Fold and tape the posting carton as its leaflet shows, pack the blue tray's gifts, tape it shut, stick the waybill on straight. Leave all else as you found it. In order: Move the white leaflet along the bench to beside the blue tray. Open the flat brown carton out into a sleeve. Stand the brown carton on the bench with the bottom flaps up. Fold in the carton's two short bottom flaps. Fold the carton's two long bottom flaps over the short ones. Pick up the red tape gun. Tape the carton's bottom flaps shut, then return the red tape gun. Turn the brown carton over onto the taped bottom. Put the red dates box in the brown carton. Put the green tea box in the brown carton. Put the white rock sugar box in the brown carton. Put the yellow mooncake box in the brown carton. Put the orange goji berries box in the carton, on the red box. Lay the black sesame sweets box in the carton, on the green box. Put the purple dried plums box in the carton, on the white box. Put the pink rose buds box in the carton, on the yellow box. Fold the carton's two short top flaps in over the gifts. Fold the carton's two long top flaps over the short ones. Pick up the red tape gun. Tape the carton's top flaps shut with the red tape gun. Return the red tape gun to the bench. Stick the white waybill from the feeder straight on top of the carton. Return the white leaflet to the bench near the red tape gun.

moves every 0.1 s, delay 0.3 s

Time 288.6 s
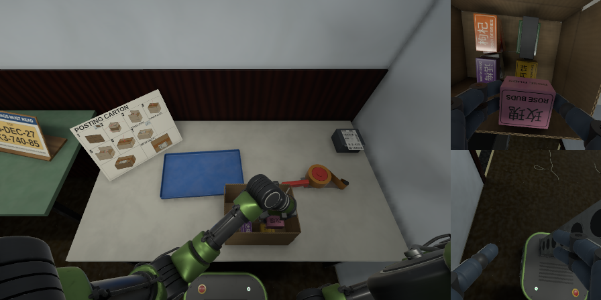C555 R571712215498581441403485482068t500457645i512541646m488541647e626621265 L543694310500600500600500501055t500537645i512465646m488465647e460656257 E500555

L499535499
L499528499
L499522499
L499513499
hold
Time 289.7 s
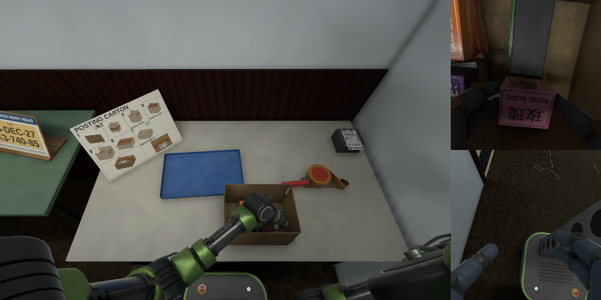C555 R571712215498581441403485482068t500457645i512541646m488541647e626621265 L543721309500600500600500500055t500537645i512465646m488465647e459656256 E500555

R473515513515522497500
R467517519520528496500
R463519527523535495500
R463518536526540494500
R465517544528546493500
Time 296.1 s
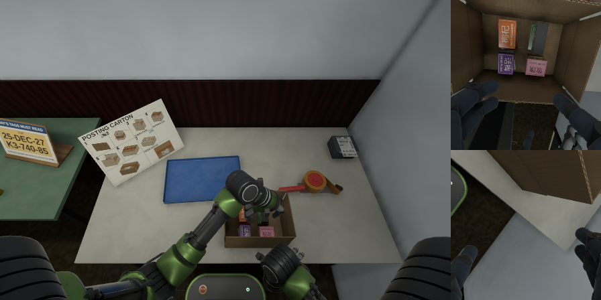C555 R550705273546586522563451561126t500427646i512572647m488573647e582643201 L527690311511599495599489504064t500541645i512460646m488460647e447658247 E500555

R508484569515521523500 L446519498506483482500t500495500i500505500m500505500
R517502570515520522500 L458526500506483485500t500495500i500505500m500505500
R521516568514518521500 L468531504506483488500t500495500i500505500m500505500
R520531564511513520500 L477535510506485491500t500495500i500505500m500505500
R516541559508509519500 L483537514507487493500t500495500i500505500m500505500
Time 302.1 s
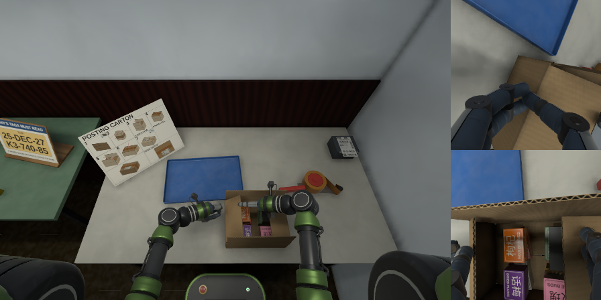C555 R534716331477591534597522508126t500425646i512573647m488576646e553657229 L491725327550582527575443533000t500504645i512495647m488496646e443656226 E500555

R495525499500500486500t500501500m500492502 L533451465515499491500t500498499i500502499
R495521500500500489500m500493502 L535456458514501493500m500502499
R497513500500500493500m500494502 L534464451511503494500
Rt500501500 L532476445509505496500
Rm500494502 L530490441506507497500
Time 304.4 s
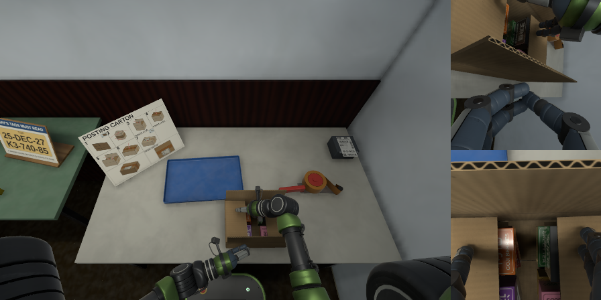C555 R532728331501594534600496508126t500425646i512574647m488573647e557657229 L518712286569558543564423501000t500504645i512495646m488496646e410647218 E500555

L499504531
Rm500499500 L499507532
L499511533
Rt500501501 L499515532m500502499
L499518531
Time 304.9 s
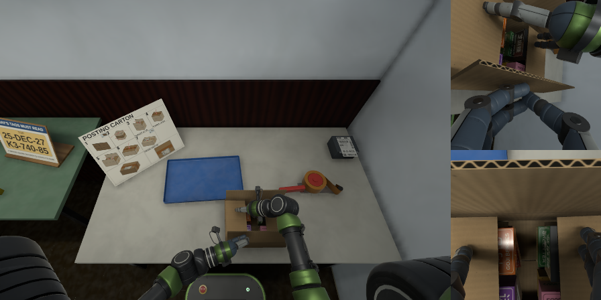C555 R532728331501594534600496508126t500423645i512574647m488573647e556657230 L518711298569558543564423501000t500504645i512496645m488496646e422651216 E500555

Rt500502501 L498520529
L498522528t500498499i500499501
Rt500503501 L497524525
L497521520t500498499
Lt500498499i500499500
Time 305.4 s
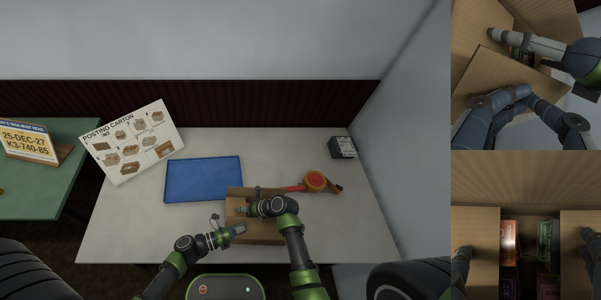C555 R532727331501594534600497508126t500423645i512574647m488574646e557657230 L517717309569558543564423501000t500505645i512498645m488496646e432654221 E500555

Rt500504501
L500503501
hold
Rt500504502 Li500501500
R501492499t500504502 Lt500498499m500498501
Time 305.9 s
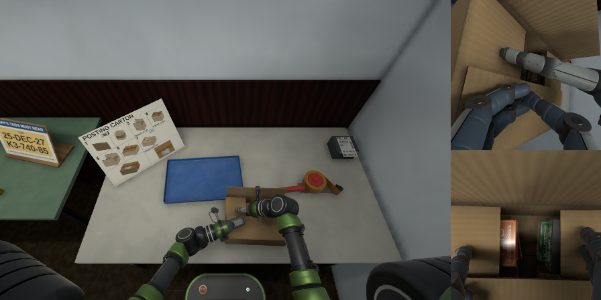C555 R532728331501594534600497508126t500424645i512574647m488574646e557657230 L516724317569558543564423501000t500506645i512496646m488499645e437656228 E500555

R501473500
R501455500t500504502
R500445501t500500499m500501500 Lt500498499m500497500
R501445502t500498499
R503450507499500500500
R508460517498500500500
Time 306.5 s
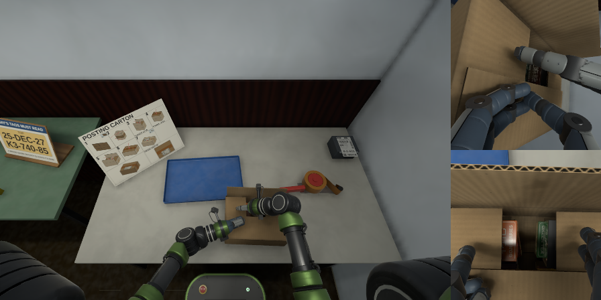C555 R532717331501594534600496508126t500428647i512574647m488572647e557656228 L516724317569558543564423501000t500506645i512497646m488499646e437656228 E500555

R514473529496500500500t500499500 Lt500499499
R519487538495500500500 Lm500497501
R522499543495500500500
R520511538495500500500
R514522527
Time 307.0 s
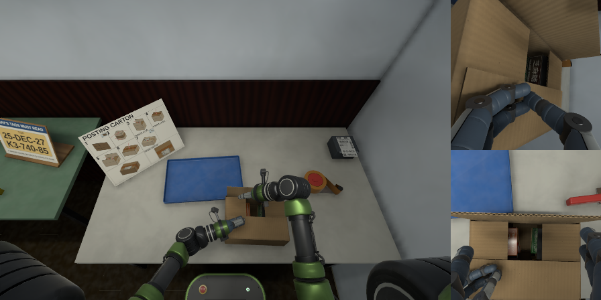C555 R535699338500595531600497508126t500425645i512574647m488574647e555658239 L516724317569558543564423501000t500506645i512497646m488499645e437656228 E500555

R508527512498500499500 Lm500496501
R503527499 Lt500499499
R501519488
R500510478
R500504472
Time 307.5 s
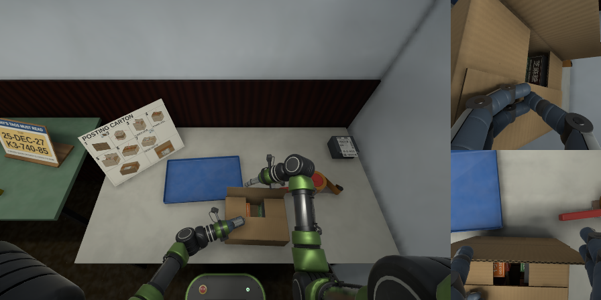C555 R542706350501597525600497508126t500425645i512574647m488574647e555658251 L516724316569558543564423501000t500507645i512497646m488499645e437656227 E500555

R500503469
R500506468
R500510468
R499514469
R500518471
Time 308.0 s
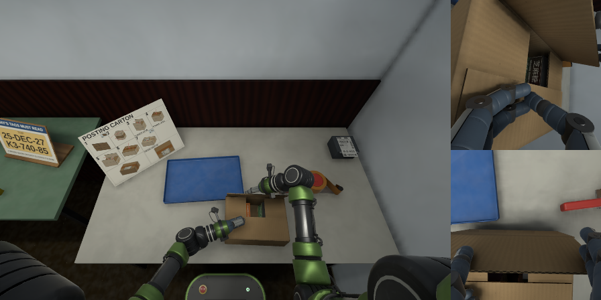C555 R542710342501597526600497507126t500426646i512574647m488574647e555658243 L516724316569558543564423501000t500507644i512497646m488500644e437656227 E500555

R500522473
R500525477t500499499 Lt500499500
R500528481
R500530485 Lm500496502
R500526489 Lm500496501
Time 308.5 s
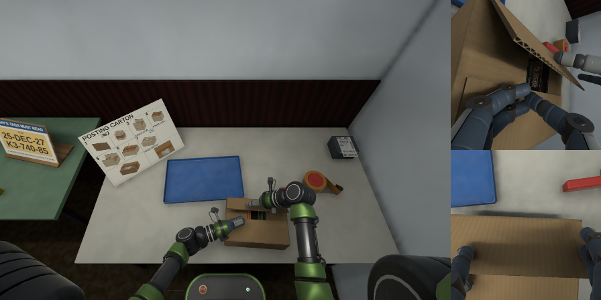C555 R542716331501596526600497507126t500425646i512574647m488574647e554657231 L516724316569558543564423501000t500507644i512497646m488499644e437656227 E500555

hold
Rt500502501
R500512493t500502502 Lt500499499m500495502
R500505494t500503502 L500497499m500494502
R500493496m500498501 L501490492
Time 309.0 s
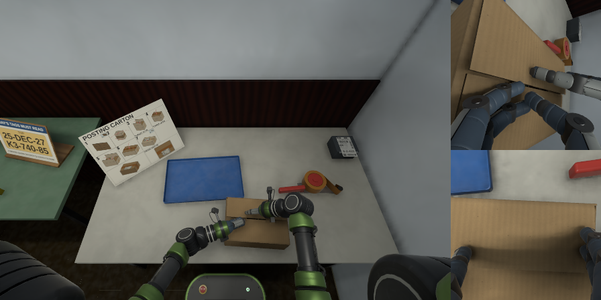C555 R542724327500596527600498507126t500423644i512574647m488575646e554657228 L516725316569559542565424501000t500507645i512489650m488500644e437656228 E500555

R499481499 L502484485
R499470502t500504502m500497501 L503479480
R499465503500499499500t500504502m500499500 L502477480m500497501
R500463502t500503501 L502473483
R500463502 L502467489t500498499i500502499m500501500
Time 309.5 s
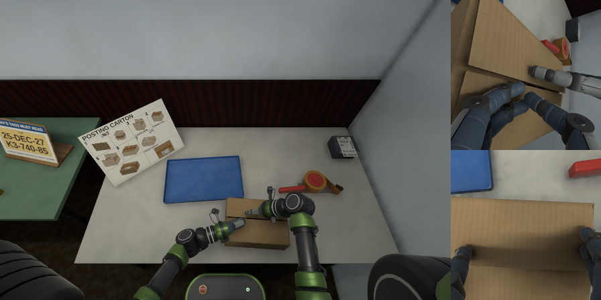C555 R542720326500597526600498508126t500424645i512574647m488574647e554656227 L517721313569559543565424501000t500507644i512495647m488497645e434655222 E500555

R500464501m500501500 L501461494t500495498i500505498m500505499
R500471501t500498499 L501465498t500493497i500506497m500507498
R500483500 L500479499t500496498i500504498m500504498
Rt500498499 L500492499t500501501i500500499m500499500
Li500499500m500499500
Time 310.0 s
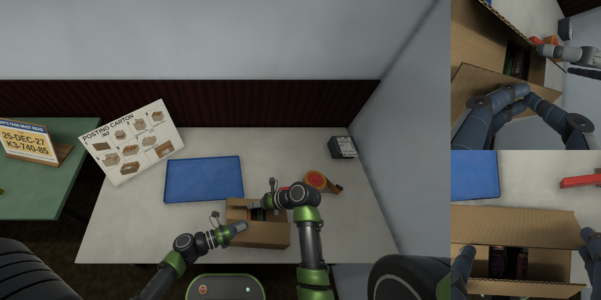C555 R542706327500597526600497508126t500428647i512574647m488574647e554657228 L518709308569558543564424501000t500506643i512497646m488496646e429652217 E500555

Li500501500
Li500501500m500501500
Lt500499500
hold
R501500500
Lm500502500
hold
Lm500502499
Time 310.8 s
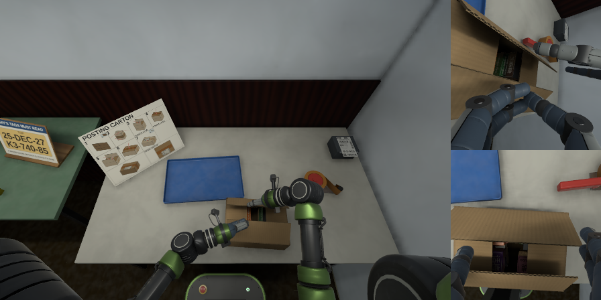C555 R542701327500597526600497508126t500425646i512574647m488574647e554657229 L518703308569558543564423501000t500506644i512496646m488496646e427651215 E500555

Lt500498500
hold
L499498499t500499500
L494489498502500497500t500510502i500490502m500491502
L490477497503501494500t500524503i500477502m500477502
L489464498503500494500t500542501i500464501m500463501
L493459497502500496500t500533499m500470500
L506477488497502497500t500522498i500477499m500477499
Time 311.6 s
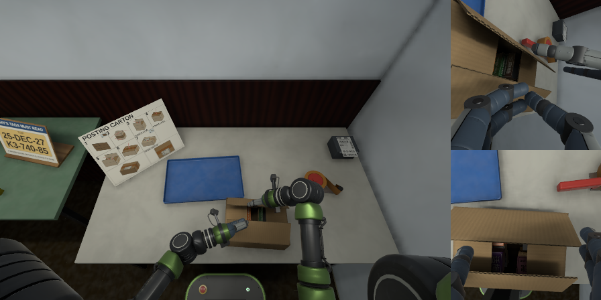C555 R542702327500597526600497508126t500425646i512574647m488574647e554657229 L516700307571555544562421499010t500515647i512488648m488488648e428651212 E500555

L517501480493504497500i500486498m500486498
L518521486m500492499
L512526499
L505519506500500500500t500500499
L502509504
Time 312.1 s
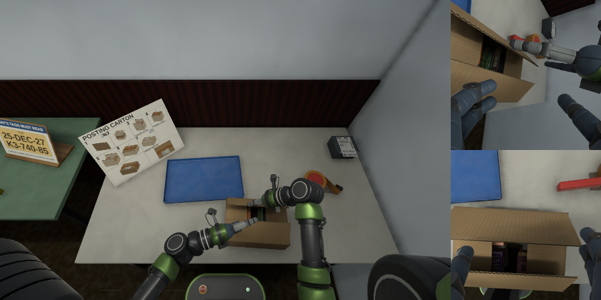C555 R542701328500597526600497508126t500425646i512574647m488574647e554657229 L519693303575553539558418501079t500549646i512454647m488454647e424650211 E500555

Lt500499500
hold
L500500499
hold
B505505500
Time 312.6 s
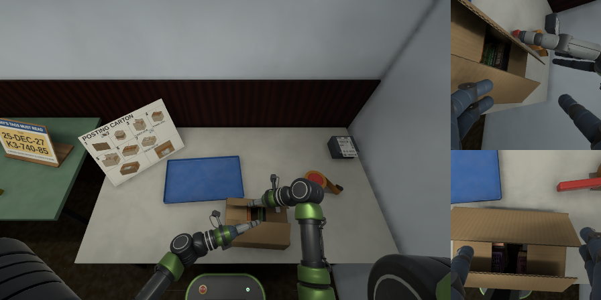C555 R542702327500597526600497508126t500425646i512574647m488574647e554657229 L520698304575553539558418501080t500549645i512452646m488453647e426651214 E500555

B514513500
B523521500
B532529500
B539536500
B543540500
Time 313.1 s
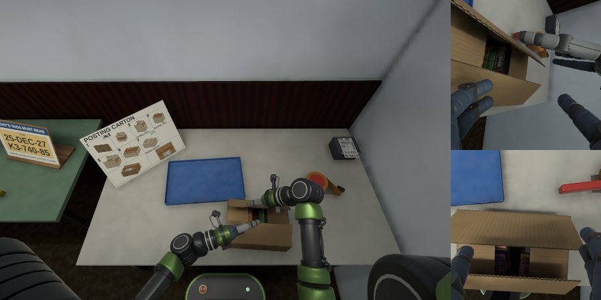C555 R541701329500597526600498508126t500425646i512574647m488574647e552657231 L519698305575553540558419501080t500549646i512452646m488453647e424651216 E500555

R499500501 B545542500
B546542500
B544540500
B539536500
B532530500
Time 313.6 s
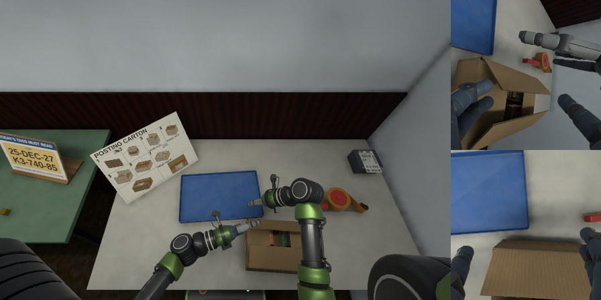C555 R543701327501597526600497508126t500425646i512574647m488574647e555657229 L520698304575553539558418501080t500549646i512452646m488453647e426651213 E500555

B525523500
B516515500
hold
hold
hold
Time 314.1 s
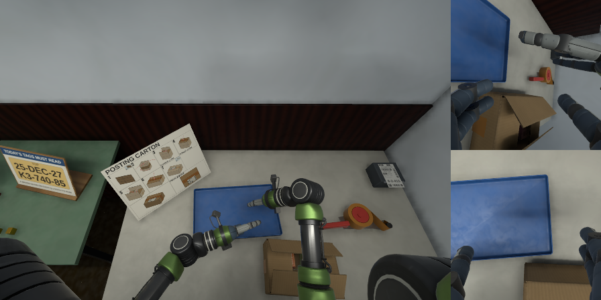C555 R543701326501597525600497508126t500425646i512574647m488574647e556657227 L521698303575553539557418501080t500549646i512452646m488453647e427651212 E500555

hold
hold
hold
hold
hold
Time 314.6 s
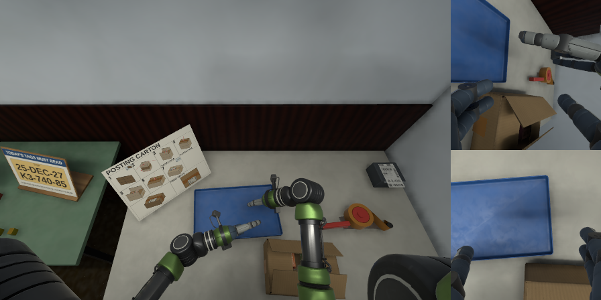C555 R542701328500597526600497508126t500425646i512574647m488574647e553657230 L520698304575553540558418501080t500549646i512452646m488453647e425651215 E500555

hold
hold
R514506500501495496500t500508500i500492500m500491500
R528514501502489492500t500512500i500488500m500488500
R545524503503481487500t500511500i500489500m500489500
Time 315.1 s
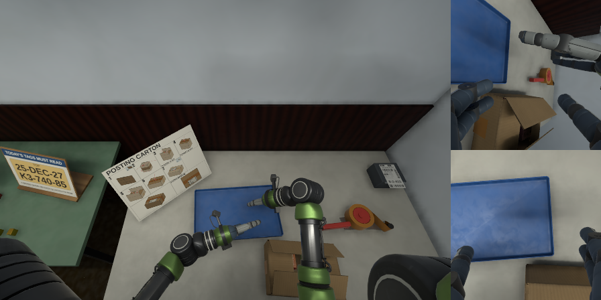C555 R542701327501597526600497508126t500425646i512574647m488574647e554657229 L520698304575553539558418501080t500549646i512452646m488453647e426651214 E500555

R555530503503475484500t500511499i500490499m500490499
R561531502503471482500t500511499i500490499m500490499
R562530500501469482500t500511500i500489500m500490500
R562527498499469482500t500512500i500488500m500488500
R562523498497468483500t500513500i500488500m500488500
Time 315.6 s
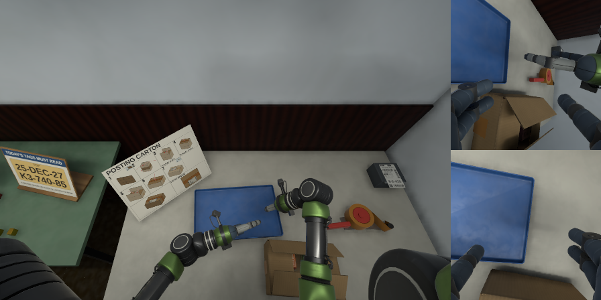C555 R559710329509595531593481532100t500441646i512558647m488558647e553657232 L520698304575553539558418501080t500549646i512452646m488453647e426651214 E500555

R565519496495468484500t500512500i500488500m500488500
R567515494493469485500t500501500i500499500m500499500
R570511492491470487500t500504500i500496500m500497500
R572508490488471489500t500504500i500497500m500497500
R573507488485471492500i500495500m500495500
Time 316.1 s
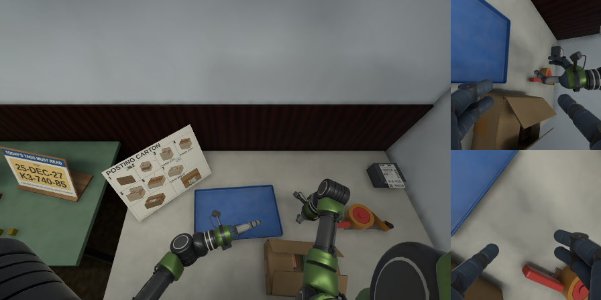C555 R591722328516592535555462574065t500459645i512541647m488541647e555658244 L520698304575553539558418501080t500549646i512452646m488453647e426651214 E500555

R573507488483472495500t500503500i500495500m500495500
R569509488480472500500t500503500i500498500m500498500
R562509488479473504500t500507499i500495499m500495499
R547507490480476506500t500502500i500498500m500498500
R532505492483481507500t500499500i500499500m500499500
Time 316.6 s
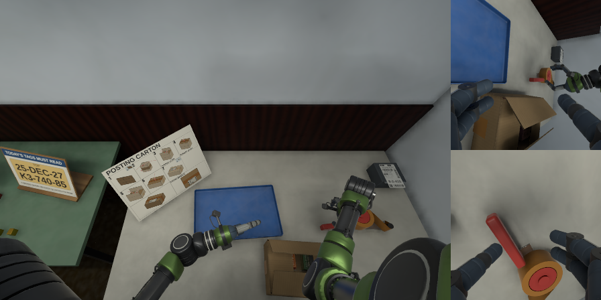C555 R622727323511597521513478597057t500463645i512537647m488537647e567656260 L520698304575553539558418501080t500549646i512452646m488453647e426651214 E500555

R516502495489488504500i500501500
R506500497t500498500i500501500
R500499498499499500500
hold
hold
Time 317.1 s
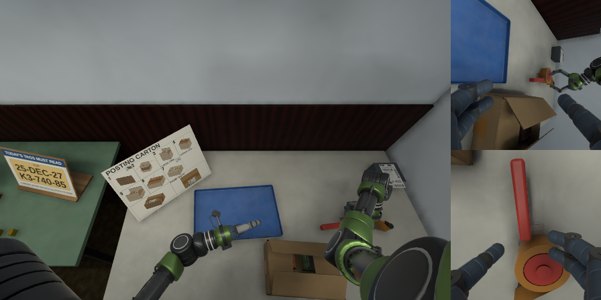C555 R635729319499600500488499599054t500464645i512535646m488535647e579650273 L520699304575554539558418501080t500549646i512452646m488453647e425651213 E500555

hold
hold
hold
R499498500
hold
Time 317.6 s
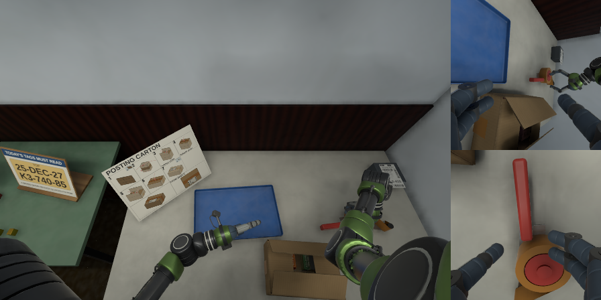C555 R636729319500600500488500599054t500464645i512535646m488535647e580650273 L520698304575553539558418501080t500549646i512452646m488453647e426651214 E500555

R499498499
hold
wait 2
R499516499t500505500i500495500m500495500
R499531498500501500500
R499539498t500505500i500495500m500495500
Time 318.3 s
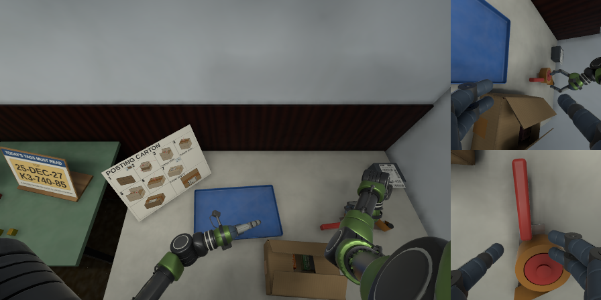C555 R636729319500600500488500599054t500464645i512535646m488535647e580650273 L520698304575553539558418501080t500549646i512452646m488453647e426651214 E500555

R499537499t500505500i500495500m500495500
R500533499t500505500i500495500m500495500
R499528499t500505500i500495500m500495500
R499517499t500505500i500495500m500495500
R499507499t500505500i500495500m500495500
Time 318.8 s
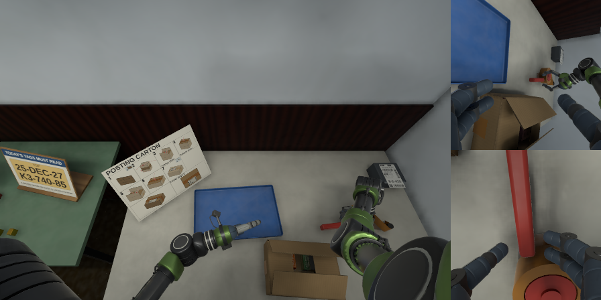C555 R635744319499600500489500599040t500471645i512528646m488528647e585645280 L520698304575553539558418501080t500549646i512452646m488453647e426651214 E500555

Rt500505500i500495500m500495500
Rt500505500i500495500m500495500
Rt500505500i500495500m500495500
R499499499t500504500i500495500m500495500
Rt500504500i500495500m500495500
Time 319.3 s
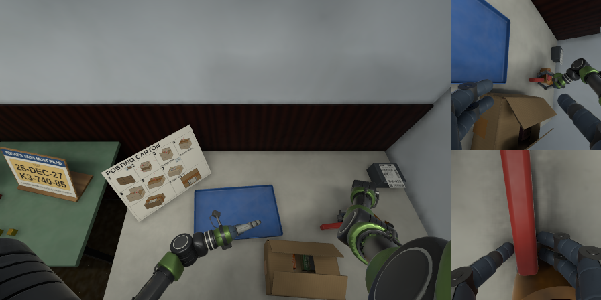C555 R635749319499600500489500599027t500478645i512522646m488522647e588642283 L520698304575553539558418501080t500549646i512452646m488453647e425651214 E500555

Rt500501500i500499500m500499500
Rt500508497i500494498m500494498
Rt500516493i500488495m500487495
Rt500521490i500483493m500483493
hold
Rm500483493
Rt500520491
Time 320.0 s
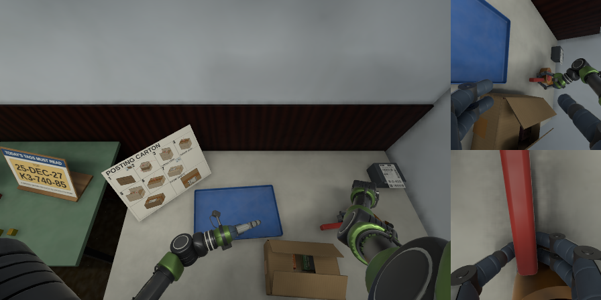C555 R635749319499600500489500599016t500484644i512517646m488517646e588642283 L520698304575553539558418501080t500549646i512452646m488453647e425651214 E500555

hold
R499498499500499500500
R500495499499491502500
R500491499498482504500
R500489500498476505500
R499488500497474505500
R499487500497474505500
R499487500497474505500
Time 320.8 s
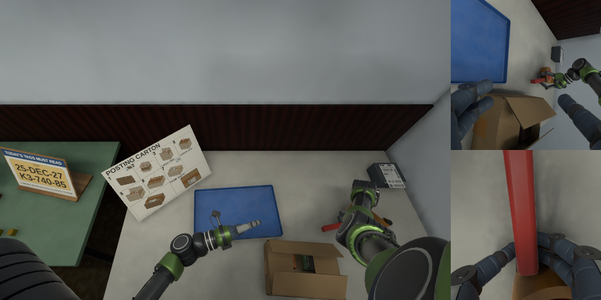C555 R635748319496600498476501597016t500484644i512517646m488517646e587643282 L520698304575553539558418501080t500549646i512452646m488453647e425651213 E500555

R500488500498474505500t500519492i500482493m500482493
R500488500497474505500
R500488500497474505500
R499488500496474504500
R499488500496473504500
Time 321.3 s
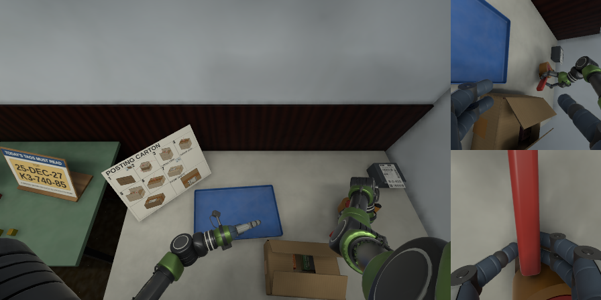C555 R636743319490599491439501579016t500485644i512518647m488518647e583646279 L520698304575553539558418501080t500549646i512452646m488453647e425651213 E500555

R499489500495473503500
R499488501495474503500
R499488500495474503500t500517493i500480492m500481492
R499487500494475503500
R499486500492475502500
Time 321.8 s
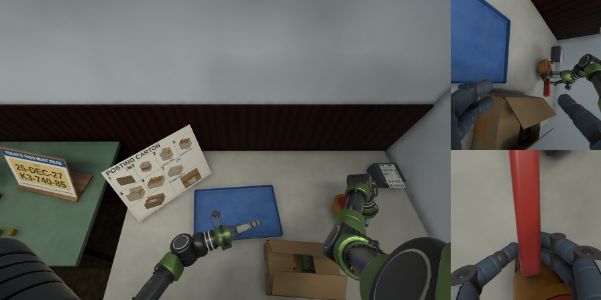C555 R636738319490597479412501548016t500485644i512518647m488518647e579649276 L520698304575553539558418501080t500549646i512452646m488453647e425651214 E500555

R498483500489477500500
R498479501486479498500
R498477501484481496500
R498475501482482495500
R497475501481483495500
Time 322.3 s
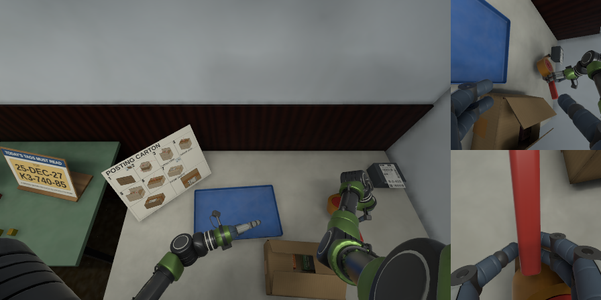C555 R636732319498593463401503512016t500485644i512518647m488518647e575651274 L520698304575553539558418501080t500549646i512452646m488453647e425651214 E500555

R497476501481483495500
R497477501481483495500
R498478500480483495500
R498479500480483494500
R497480500481482494500
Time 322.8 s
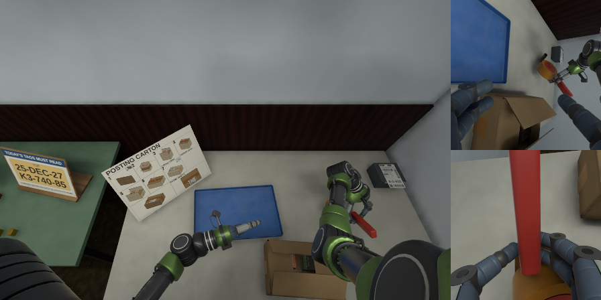C555 R635721319521576439403510479016t500485644i512518647m488518647e571651276 L520698304575553539558418501080t500549646i512452646m488453647e425651213 E500555

R497482500481482495500
R497483499481483495500
R498485499481483495500
R498484499482484495500
R498480499485487496500
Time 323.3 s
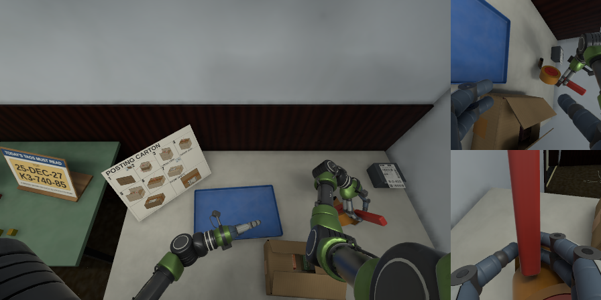C555 R635712319545552428413508451016t500485644i512518647m488518647e567652275 L520698304575553539558418501080t500549646i512452646m488453647e426651213 E500555

R498473499489490497500
R499466499494494498500
R499463498
R499472499
R499485499
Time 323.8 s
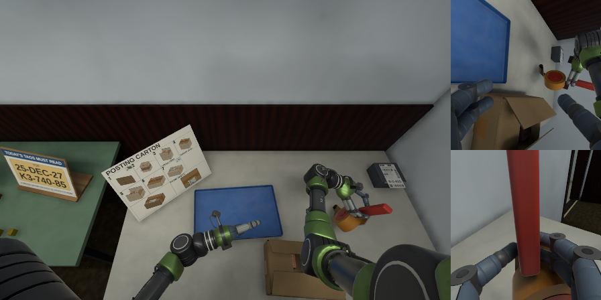C555 R635702319562534429425500434016t500485644i512518647m488517647e563654269 L520698304575553539558418501080t500549646i512452646m488453647e426651213 E500555

hold
Rt500517493m500481491
hold
R499498499500500499500
R496496498503499493500
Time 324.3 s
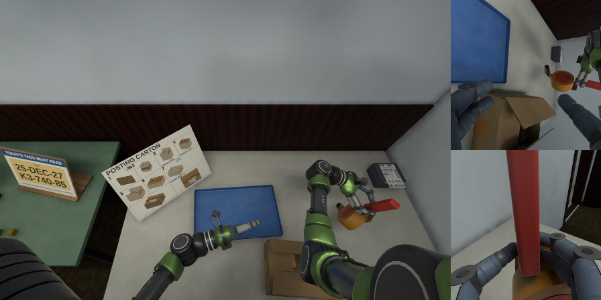C555 R635695319562533429425500434016t500484644i512518647m488517647e562655267 L520698304575553539558418501080t500549646i512452646m488453647e426651213 E500555

R492494497508498487500
R490491499515495480500
R490487502521493476500
R492484507525490475500
R495482511528489477500
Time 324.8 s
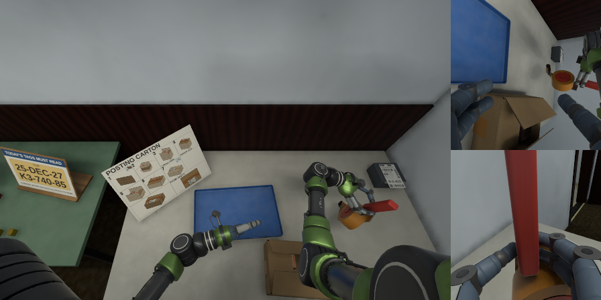C555 R634694319568530433428516433016t500484644i512517646m488517647e560655264 L520698304575553539558418501080t500549646i512452646m488453647e425651213 E500555

R498479516530487481500
R500477519531486484500
R502475522532485487500
R504474523533485490500
R506473524534485493500
